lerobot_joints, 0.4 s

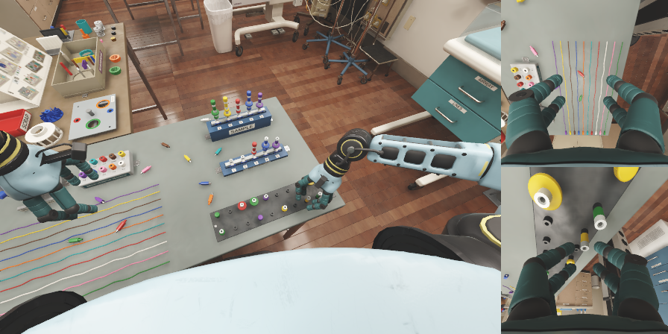R joints 56 79 -87 125 -86 64 5, 285 -222 51, -24 36 -90, -84 -55 0, 26, tips 18 -21 130, 19 21 131, -19 21 131, -19 -21 131. L joints 81 91 -67 139 -79 99 -121, 314 303 253, 0 0 -100, -98 -19 0, 61, tips 18 38 131, 19 -39 131, -19 -38 131, -19 38 131. Torso joints 775. Base. Head -10 60. Camera 118 -11 608, 49 -9 -87, -17 -99 0
{"right_j1.pos": 56.0, "right_j2.pos": 79.2, "right_j3.pos": -87.4, "right_j4.pos": 124.8, "right_j5.pos": -86.2, "right_j6.pos": 63.8, "right_j7.pos": 5.2, "right_grip.pos": 23, "right_thumb_x.pos": 18.0, "right_thumb_y.pos": -20.7, "right_thumb_z.pos": 130.5, "right_index_x.pos": 18.6, "right_index_y.pos": 21.1, "right_index_z.pos": 131.0, "right_middle_x.pos": -18.6, "right_middle_y.pos": 21.1, "right_middle_z.pos": 131.0, "right_ring_x.pos": -18.6, "right_ring_y.pos": -20.8, "right_ring_z.pos": 130.6, "left_j1.pos": 80.9, "left_j2.pos": 90.9, "left_j3.pos": -66.9, "left_j4.pos": 138.7, "left_j5.pos": -79.2, "left_j6.pos": 98.8, "left_j7.pos": -120.6, "left_grip.pos": 54, "left_thumb_x.pos": 18.3, "left_thumb_y.pos": 38.3, "left_thumb_z.pos": 131.2, "left_index_x.pos": 18.6, "left_index_y.pos": -38.5, "left_index_z.pos": 130.9, "left_middle_x.pos": -18.6, "left_middle_y.pos": -38.3, "left_middle_z.pos": 131.1, "left_ring_x.pos": -18.6, "left_ring_y.pos": 38.2, "left_ring_z.pos": 131.3, "t1.pos": 775.3, "forward.pos": 0.0, "left.pos": 0.0, "turn_left.pos": 0.0, "pan.pos": -9.9, "tilt.pos": 60.2}

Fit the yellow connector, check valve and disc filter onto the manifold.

{"right_j1.pos": 55.8, "right_j2.pos": 78.9, "right_j3.pos": -87.5, "right_j4.pos": 124.8, "right_j5.pos": -86.6, "right_j6.pos": 63.6, "right_j7.pos": 5.6, "right_grip.pos": 14, "right_thumb_x.pos": 19.0, "right_thumb_y.pos": -16.7, "right_thumb_z.pos": 130.5, "right_index_x.pos": 18.6, "right_index_y.pos": 15.1, "right_index_z.pos": 131.0, "right_middle_x.pos": -18.6, "right_middle_y.pos": 16.1, "right_middle_z.pos": 131.0, "right_ring_x.pos": -18.6, "right_ring_y.pos": -16.8, "right_ring_z.pos": 130.6, "left_j1.pos": 80.8, "left_j2.pos": 90.9, "left_j3.pos": -66.9, "left_j4.pos": 138.7, "left_j5.pos": -79.2, "left_j6.pos": 98.8, "left_j7.pos": -120.6, "left_grip.pos": 54, "left_thumb_x.pos": 18.3, "left_thumb_y.pos": 38.2, "left_thumb_z.pos": 131.2, "left_index_x.pos": 18.6, "left_index_y.pos": -38.2, "left_index_z.pos": 130.9, "left_middle_x.pos": -18.6, "left_middle_y.pos": -38.8, "left_middle_z.pos": 130.6, "left_ring_x.pos": -18.6, "left_ring_y.pos": 38.2, "left_ring_z.pos": 131.2, "t1.pos": 775.3, "forward.pos": -0.2, "left.pos": -0.2, "turn_left.pos": 0.0, "pan.pos": -9.9, "tilt.pos": 60.2}
